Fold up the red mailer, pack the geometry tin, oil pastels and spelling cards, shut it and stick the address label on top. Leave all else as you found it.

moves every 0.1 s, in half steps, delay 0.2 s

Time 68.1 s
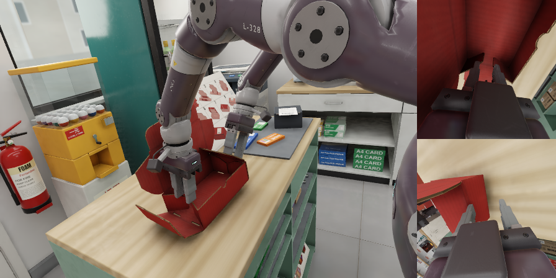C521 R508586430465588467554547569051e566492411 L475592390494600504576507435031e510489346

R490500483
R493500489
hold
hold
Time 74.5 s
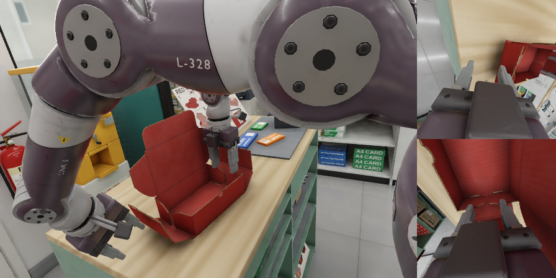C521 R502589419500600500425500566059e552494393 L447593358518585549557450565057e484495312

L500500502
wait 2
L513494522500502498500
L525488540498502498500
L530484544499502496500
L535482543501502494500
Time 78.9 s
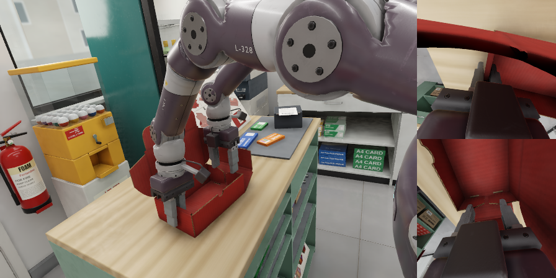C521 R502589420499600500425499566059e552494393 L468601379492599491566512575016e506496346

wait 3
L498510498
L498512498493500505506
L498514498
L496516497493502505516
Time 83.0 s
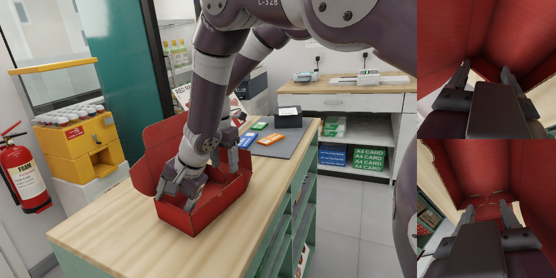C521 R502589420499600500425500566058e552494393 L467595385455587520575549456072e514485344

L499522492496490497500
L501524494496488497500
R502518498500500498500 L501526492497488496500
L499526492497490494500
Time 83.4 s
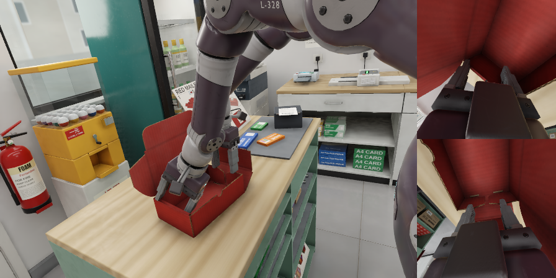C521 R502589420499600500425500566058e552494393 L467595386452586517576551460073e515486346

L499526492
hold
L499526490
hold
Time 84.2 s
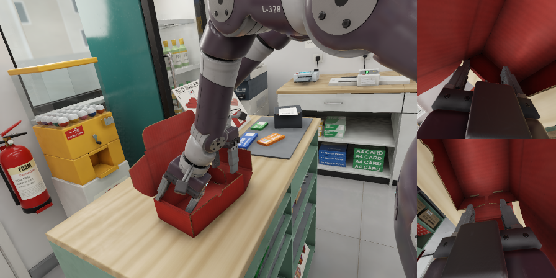C521 R502589420499600500425500566058e552494393 L467595386450585515578552464073e516487347

L504434503516496484496
L504440499513484482500
L503460492509472479497
L504484488503460476500
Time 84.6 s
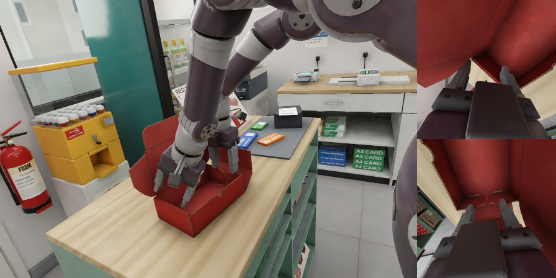C521 R502589420500600500425500566058e552494393 L467586387459588524584547472068e515479342

L504498488501450474496
L508504489501448474500
L508504489499444474494
L504504486500432470500
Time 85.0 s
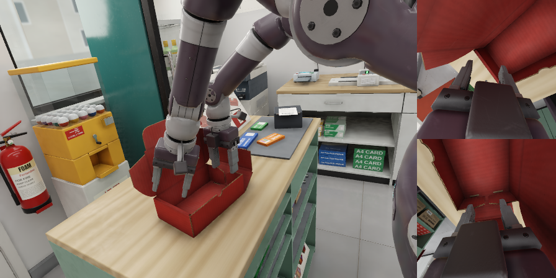C521 R502589420500600500425500566058e552494393 L467582385467593516595533502061e514474341

L504508484499420464493
L504508482499418462500
L504508484499422466500
L501504490499450478500
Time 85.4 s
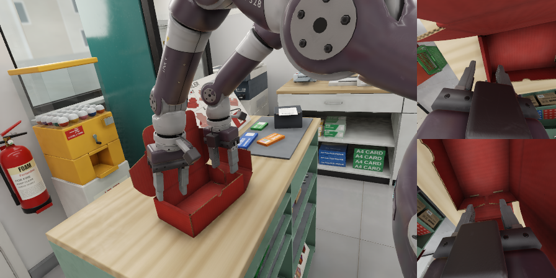C521 R502589420500600500425500566058e552494393 L468583382487599502585510552048e511478341

L501502496
L500500498500498498500
L500500500
hold
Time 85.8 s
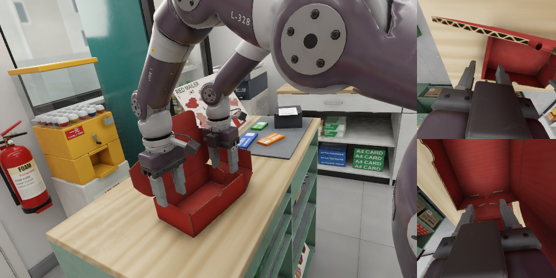C521 R502589420500600500425500566058e552494393 L469584380500600500566500575048e506483340

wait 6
R504492499 L498524500500500500497
R504466497500504500493 L498550502
R505434493501526504500 L500558502
R514416488503550506491 L504550501502502502475
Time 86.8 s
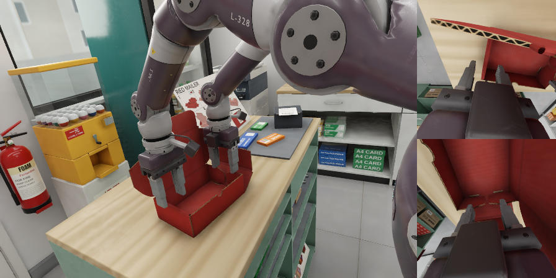C521 R502589420500600500425500566059e553493393 L468586380501600500566500575046e505485341

R527422497499568508500 L506530497
R534440515493578507500 L504510497500500500480
R538458533487584506500 L502500500500500500500
R540474546483584506500
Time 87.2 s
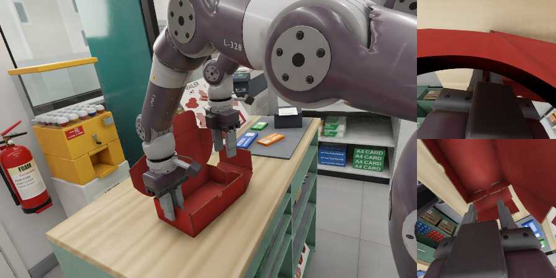C521 R505574419496600502450497587048e558479390 L468597380500600500567500574020e503491343

R542482550479584507500 L500502500
R543490552477584507505
R537510553473578508500 L502504498
R531532555468568512503
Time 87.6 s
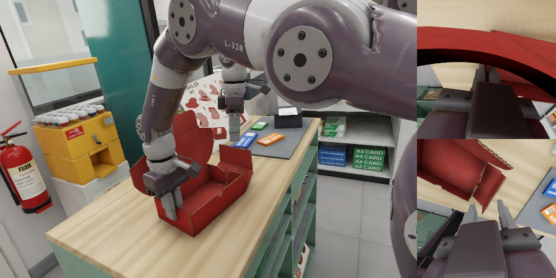C521 R513568428489599494512507599048e567474397 L468597380500600500567500574012e503492343

R522552545468552516500
R512566530469538518500
R503572510475520519500
R495568495481506520500
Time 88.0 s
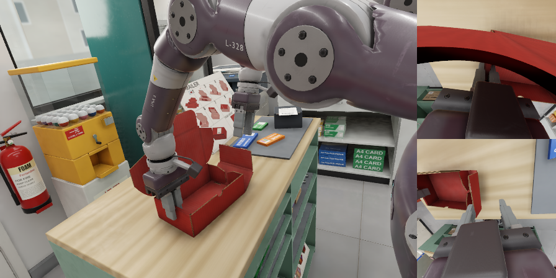C521 R519574439475595480557531576057e573480409 L468597380500600500567500574012e503492343

R495546491490500515500
R499522494497500508500
hold
R501500496
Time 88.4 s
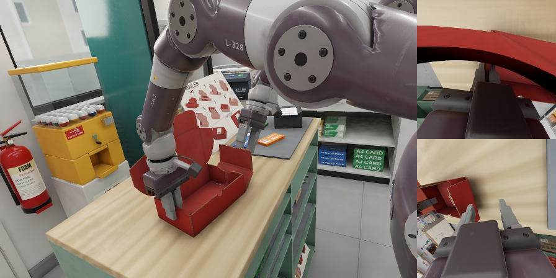C521 R519587440461587469559549564057e574492417 L468597380500600500567500574012e503491343

hold
hold
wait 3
R501498496
hold
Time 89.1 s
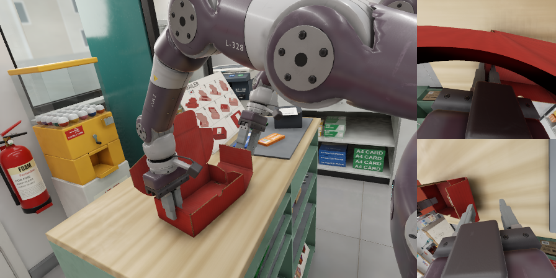C521 R519588440460586469558550564057e574492417 L468597380500600500567500574012e503492343

hold
hold
R481494477498498498500
R463490459496496497500
R459490456496498497500
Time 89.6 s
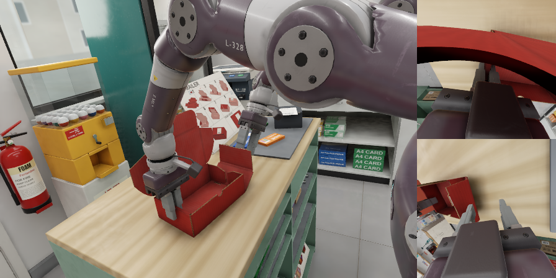C521 R519588439460586469558550564057e574492417 L468597380500600500567500574012e503492343

R467494461496498499500
R473500460494498501500
R479508461494498501500
R485510464496498499500
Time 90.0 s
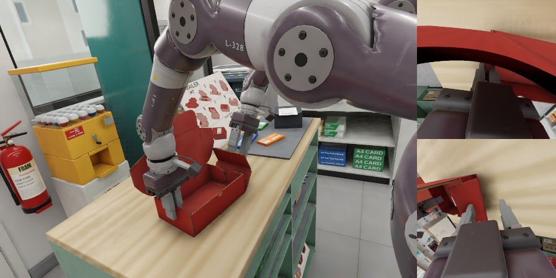C521 R511586431462586466558551564057e569492413 L468597380500600500567500574012e503492343

R492510471496498497500
R494510473496496497500
R492508473498496498496
R487502474503498496500
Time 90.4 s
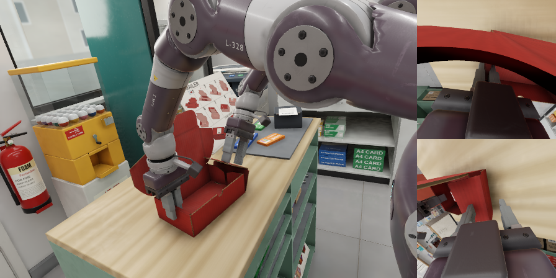C521 R507588424463585462557553563057e566493410 L468597380500600500567500574012e503492343

R483496476505500495490
R485494480507500495500
R488496484507500495500
R493498489
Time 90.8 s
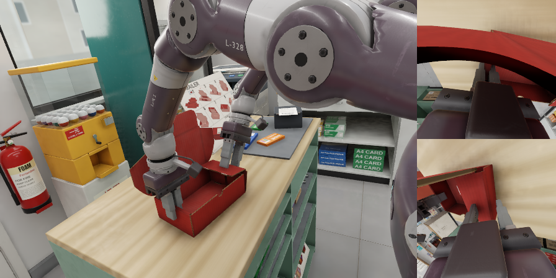C521 R504589419466586462558551564043e563493407 L468597380500600500567500574012e503492343

R497498494502500498500
R499498496
hold
hold
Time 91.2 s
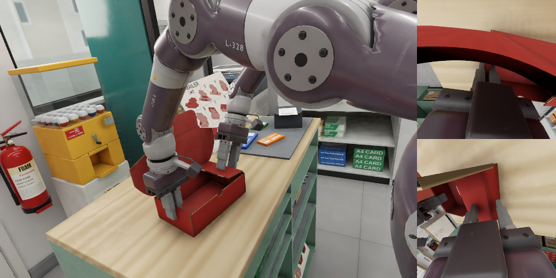C521 R502588416468588465559547565043e561492405 L468597380500600500567500574012e503492343

hold
R495514489512498489507
R490530483523498477505
R492540483539500465500
